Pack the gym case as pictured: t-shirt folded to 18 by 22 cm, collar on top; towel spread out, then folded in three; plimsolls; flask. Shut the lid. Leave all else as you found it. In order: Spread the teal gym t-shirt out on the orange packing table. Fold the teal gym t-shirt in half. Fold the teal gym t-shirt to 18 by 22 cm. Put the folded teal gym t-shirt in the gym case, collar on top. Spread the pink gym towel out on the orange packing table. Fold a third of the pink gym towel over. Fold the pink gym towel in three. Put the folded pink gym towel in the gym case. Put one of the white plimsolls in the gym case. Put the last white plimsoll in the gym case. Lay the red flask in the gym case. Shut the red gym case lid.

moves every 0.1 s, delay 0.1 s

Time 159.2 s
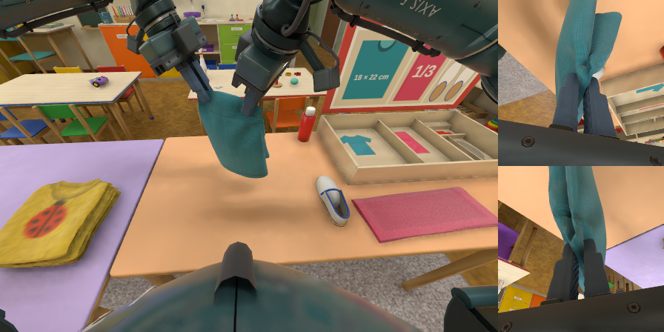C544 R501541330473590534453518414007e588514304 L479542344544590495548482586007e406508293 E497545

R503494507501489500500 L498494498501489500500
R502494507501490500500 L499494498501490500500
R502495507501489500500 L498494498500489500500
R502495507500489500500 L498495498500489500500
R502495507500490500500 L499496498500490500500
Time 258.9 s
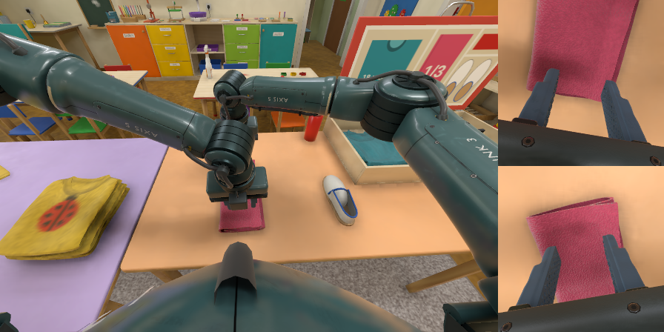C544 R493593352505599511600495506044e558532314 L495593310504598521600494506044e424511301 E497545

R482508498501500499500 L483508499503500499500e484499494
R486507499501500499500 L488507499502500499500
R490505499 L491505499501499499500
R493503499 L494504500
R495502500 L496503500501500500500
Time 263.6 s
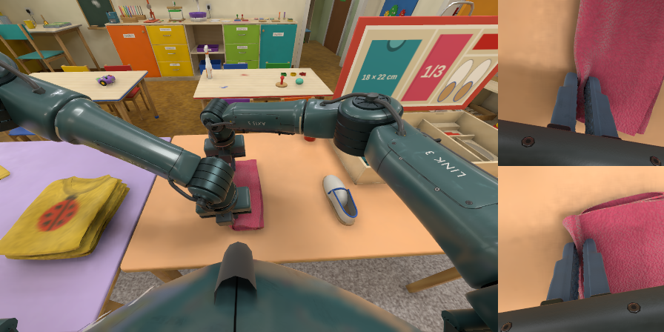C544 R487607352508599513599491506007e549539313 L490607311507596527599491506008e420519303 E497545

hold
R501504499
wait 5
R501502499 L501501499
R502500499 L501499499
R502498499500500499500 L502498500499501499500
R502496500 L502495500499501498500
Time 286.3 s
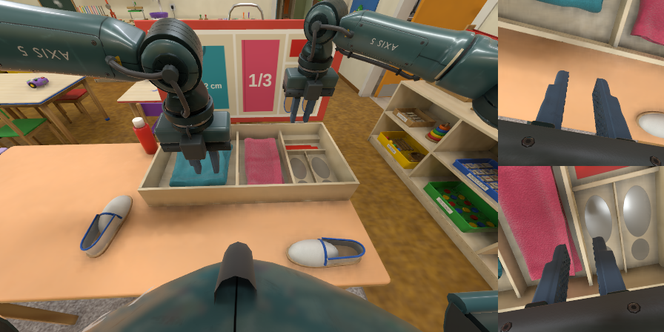C544 R536565358499599510600500504025e592522304 L479567315499599514600500504026e408503291 E497545

B497491502
B497490501
B497490501
B496490502
B496490502
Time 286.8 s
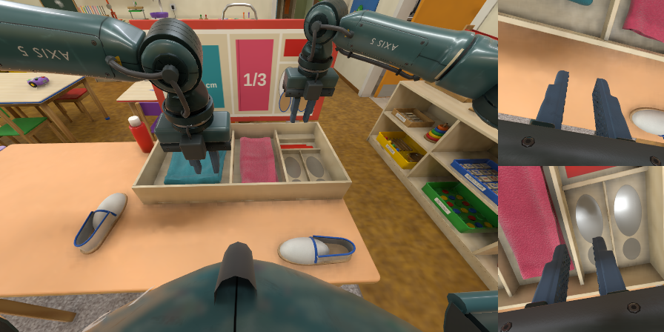C544 R536565358499599510600500504025e592522304 L479567315499599514600500504026e407503291 E497545

B497490502
B497490502
B497490502
B496490501
B497491501
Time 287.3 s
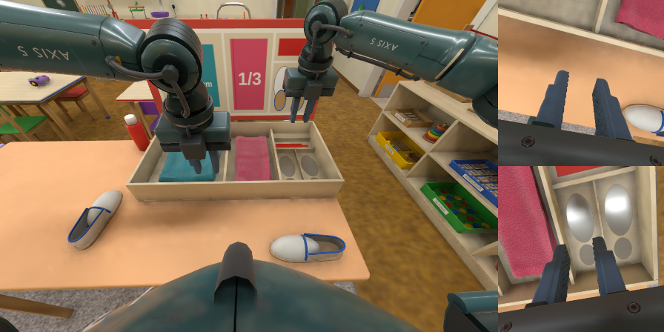C544 R536565358499599510600500504025e593522304 L479567315499599514600500504026e408503291 E497545

B497491502
B497492502
B497492501
B498493501
B498494501
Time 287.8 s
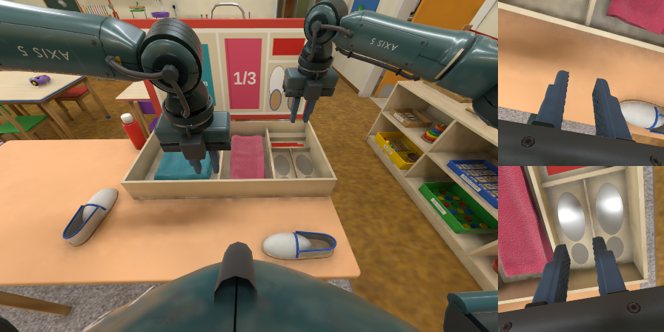C544 R536565358499599510600500504025e592522304 L479567315499599514600500504026e407503291 E497545

B498495501
B498495501
B499496501
B499497500
hold
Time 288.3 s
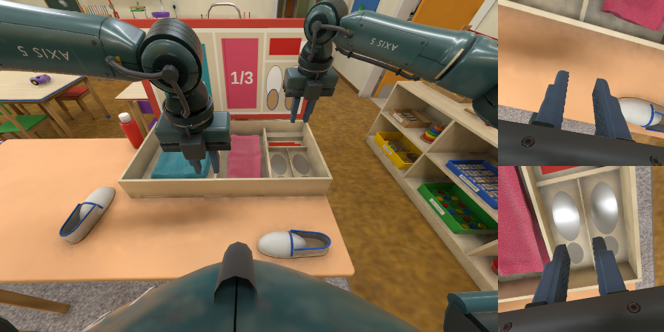C544 R536565358499599510600501504025e592522304 L479567315499599514600500504026e407503291 E497545

hold
hold
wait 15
R500500498500499500500 L498500500
R501500496500498500500 L497500499
R501500495499498500500 L495500499
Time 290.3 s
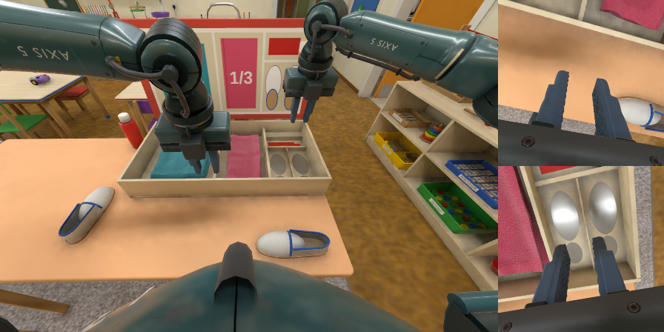C544 R536565358499599510600500504025e593522304 L479567315499599514600500504026e407503291 E497545

R501500494499498500500 L495500499
R501500492499497499500 L493500499
R502500491499496499500 L492500499500501500500
R502500490499495499500 L491500499
R502501488499494500500 L490500498
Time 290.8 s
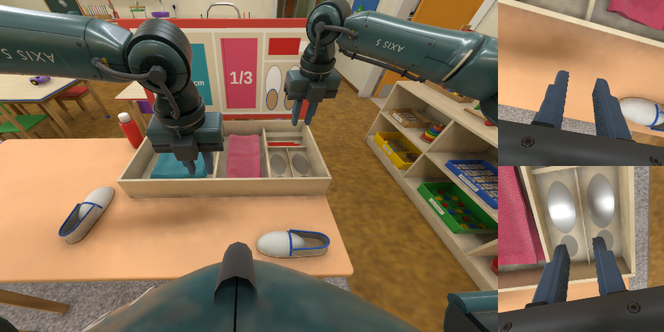C544 R537565354499600509600500509025e595522303 L476567315499599514600500504026e404504289 E497545

R503501485499493500500 L487501498
R503501483498492499500 L485501498499501500500
R503501481498491498500 L483501497
R503501479497490499500 L481501496499501500497
R503501477497488499500 L479501496
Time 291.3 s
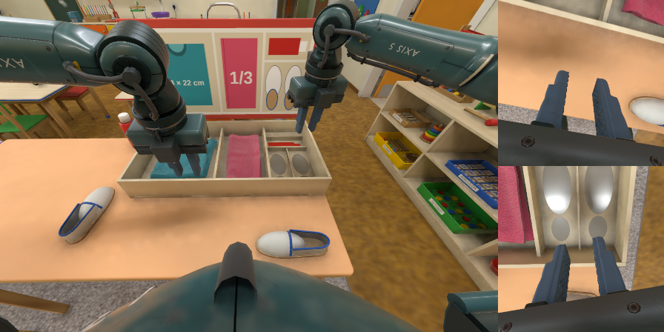C544 R538565346500600506597499523025e599523300 L469568313500599513600500502026e397506285 E497545

R504502476497488499497 L478501497500501500500
R503503473497487498500 L475502497e481505482
R503503472497486498500 L474503495499501500500
R503504471496484498500 L472503495499502500500
R503505470496484498500 L471503495
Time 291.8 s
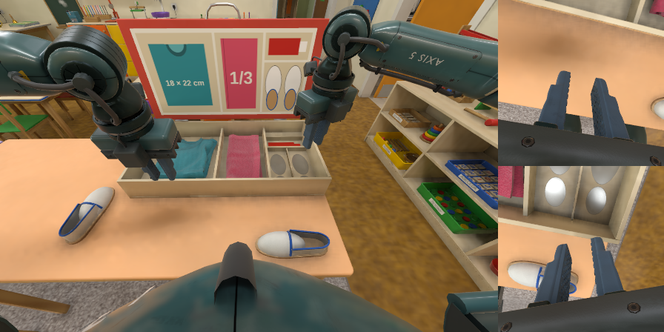C544 R540566332502600501589498546022e604524297 L456569311500599513600500501023e387510276 E497545

R503505470496484498500 L471503496499501501500
R503505471496483498500 L469504496499501501497
R503505472496482498500e506500495 L469505496499502500500
R502506472497482498500e506499495 L469505496
R501507473498483498500 L470505496499501500500
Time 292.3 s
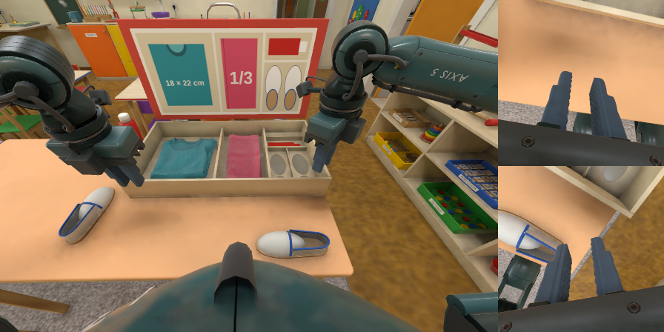C544 R541569316506600495570499572022e609525294 L439571309500599511600500498020e376518263 E497545

R500508475498483498500 L471506496499502500500
R499509477499483498500 L471507496
R498510478499483498500 L472508497500502501500
R497511479499484498500 L474509497499502501500
R497512480499485498500 L476511497
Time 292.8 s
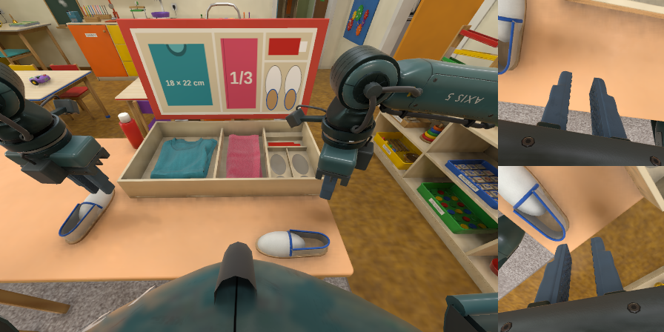C544 R541574303511599496543499590022e609527293 L423575307501600510600500494020e369526250 E497545

R496512482499486499500 L477511498499501500500
R496511484499487499500 L479510498
R496511486499488499500 L481510498500501501500
R496511487500489499500e493500505 L483510498500502501500
R496509489500491499500 L485509498
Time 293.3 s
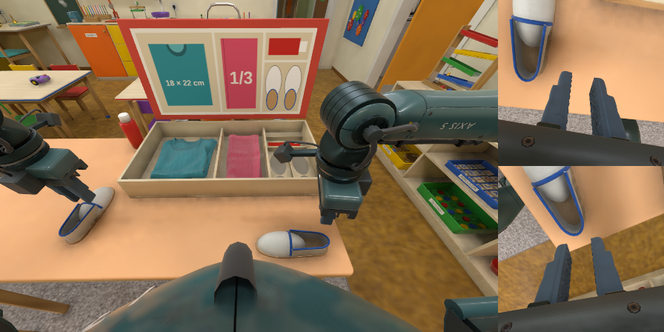C544 R539580294515599498518500598022e607529296 L411580305501600508600500492020e367532241 E497545

R496508491499492499500 L486508498
R497508492499493499500 L488507499499500500500
R497507493500493499500 L490506499499501500500
R497505495500494499500 L492505499
R498504496500496500500 L493504499
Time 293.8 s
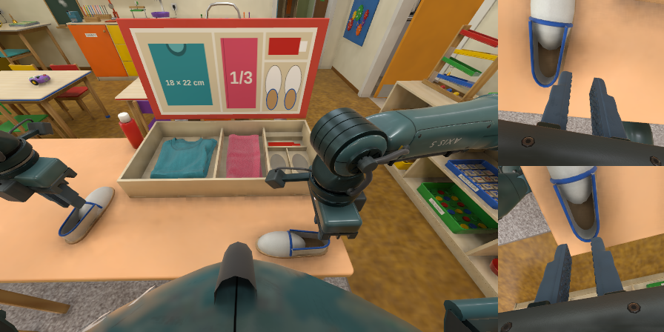C544 R537584289517599500503500600022e603530299 L404584304501600507600500490020e366535236 E497545

R499504496500497500500 L494504500
R499503497500497500500 L495503500
R498503498500497500500 L496502500
R499502498499498500500 L497502500500501500500
hold
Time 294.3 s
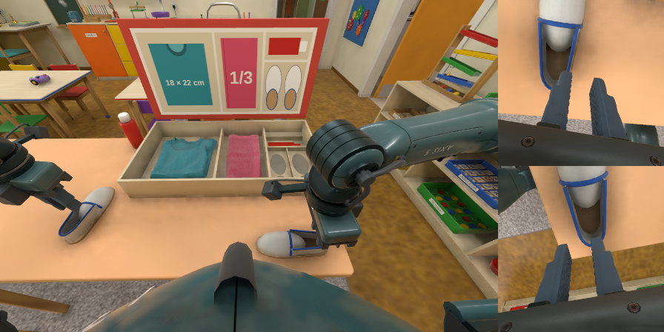C544 R537586287517599501496500600022e601531300 L401586304501600507599500490020e366536234 E497545

hold
hold
R500501500 L500500499
L499501499
R500502499
R500502499 L499502499
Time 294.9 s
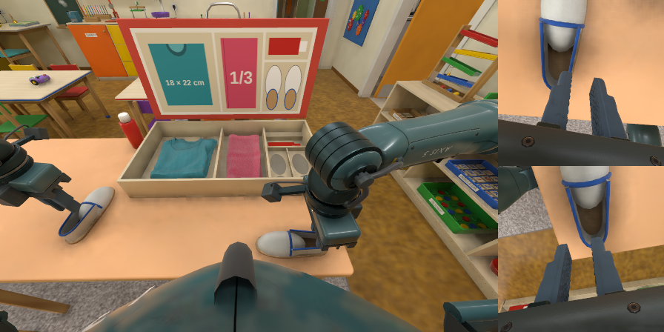C544 R536587287517599500495501600022e601531300 L401587304501600507599500489020e366536234 E497545

R501503500 L498503499
R501504500 L498504498
R501505499 L498505498
R501505499501500499500 L498505498
R501505499 L498505498
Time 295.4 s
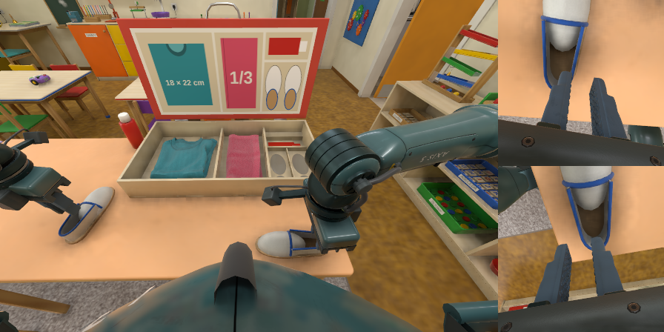C544 R537589286517599500495500600022e601533300 L400589303501600507599500489020e366537232 E497545

R501505499 L498505498
R501505499 L498505498
R501505500 L497505498
R501505500 L498505499
R501506500 L498505499500501500500
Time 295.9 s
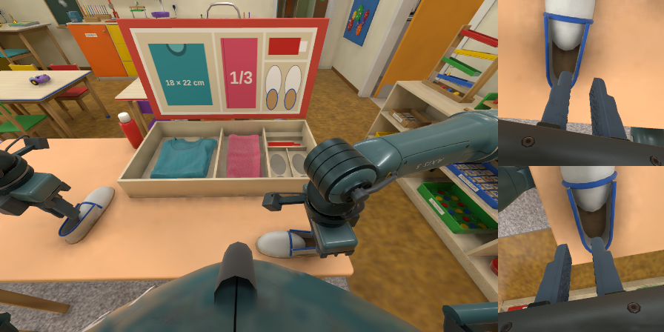C544 R537592286518598501495500600022e601534300 L398592302501600507599500489020e366538231 E497545

R501506499 L499505499
R501505500 L499505499
R502505500 L499506500
R502506500 L499506500
R501506500 L500506500
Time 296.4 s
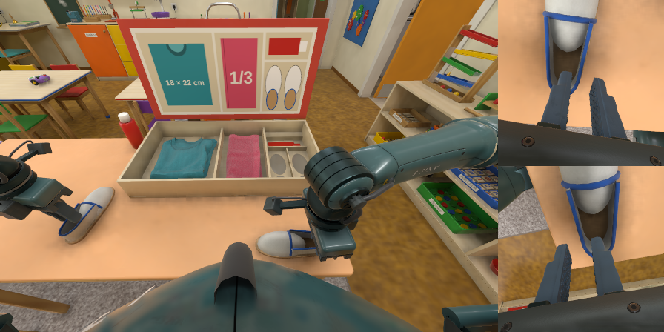C544 R538595286518598501495500600022e602536300 L398595302501600507599500488020e366538230 E497545

R501505500 L500505500
R501506500 L500505500
R501506500 L500506500
R501505500 L500506500
R501505500 L500506500
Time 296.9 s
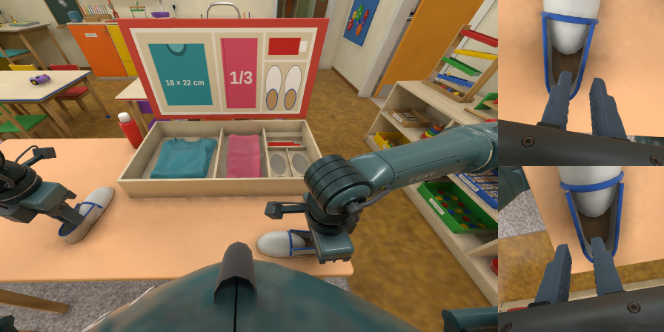C544 R539598286518598501495500600022e603538300 L398598302501600507599500488020e366538230 E497545

R500505500 L500506500
R501506500 L500506501
R501506500 L500505501
R500500500 L500498500
hold
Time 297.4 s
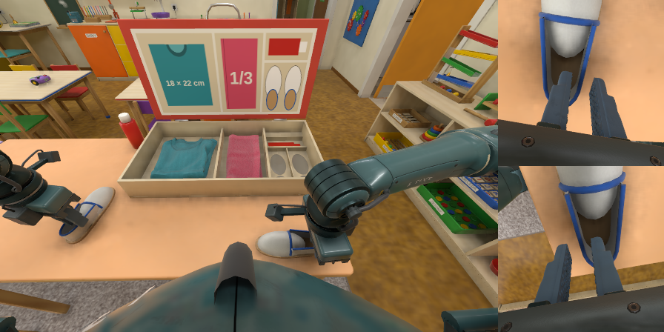C544 R539599286518598502495499600022e603539299 L398600302500600507599500488020e366538231 E497545

hold
hold
R500500500500500500497
R500500500500500500497
L501500500
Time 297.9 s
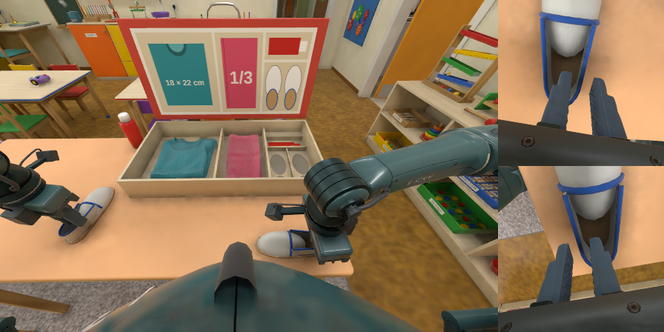C544 R539599286518598501495499600019e603539299 L398599302501600507599500488020e366538230 E497545

L501502500
L500503500
L500503500
L500503500
L500500500
hold
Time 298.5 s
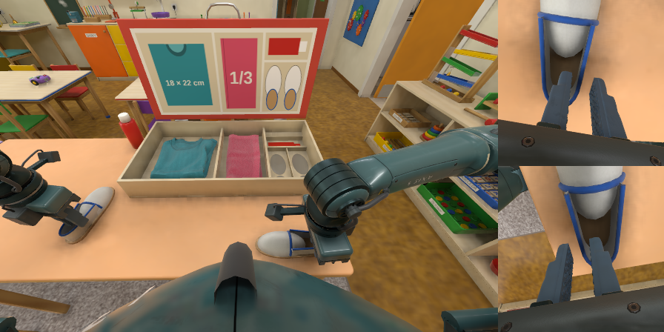C544 R539599286518598501495500600019e603539299 L398600302500600507599500488020e366538230 E497545

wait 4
R500499500500500500503 L500499500
R500498500500500500505 L500498500500500499504
R500496500 L500496500
R499494500500501500505 L499495500500500500507
R498493501 L499493500
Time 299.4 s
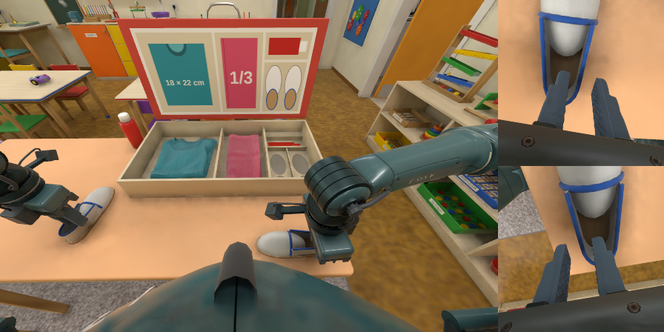C544 R539598286518598501495500600028e603539299 L398599302501600507599499488028e366538230 E497545

R498493502499501501517 L499492501500499500515
R497494503499502501500 L498493501500498500500
R496495504500502500523 L496494502500497500523
R495496505500502500500 L494496502500496500500
R494497507500503500514 L493497502500496500517
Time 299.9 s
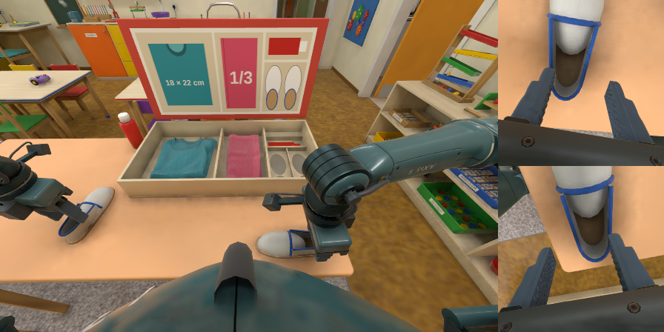C544 R537595287517599500498500600059e602537300 L396595302501600507600500491057e366538230 E497545

R495499507 L493498502500497500500
R496500506500501500503 L494499502500498500503
R497500504500501500500 L496500502
R498500502 L497500501500499500500
hold
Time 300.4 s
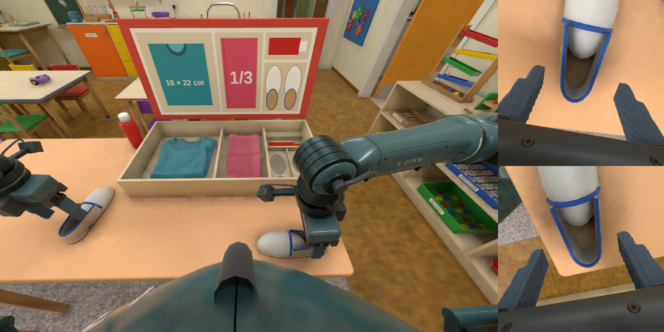C544 R535594290517599499502500600072e600536301 L393594303501600507600499496072e366538230 E497545

R500500501
hold
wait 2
R501501500 L500502501
R501503500 L500503501
R501505499 L500505500
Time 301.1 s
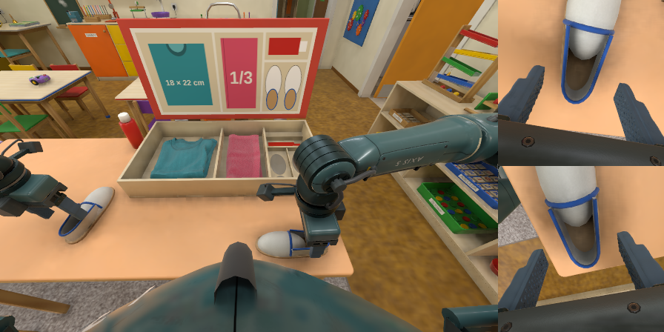C544 R535594291517599499502500600072e600537301 L393595304501600507600499496072e366538230 E497545

R501506499 L500505500
R501506500 L500506500
R501506500 L501506501
R501505500 L501506501
R501505500 L500506500
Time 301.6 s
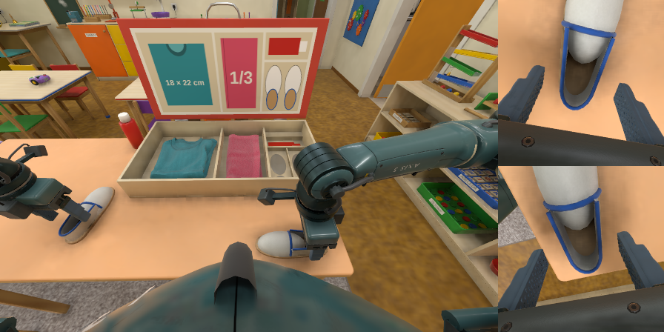C544 R536598290517599499502500600072e601538301 L393598304501600507600499496072e366538230 E497545

R501506500 L500506500
R501506500 L500505501
R501506500 L500505501
R501506500 L500506500
R501505500 L500506500
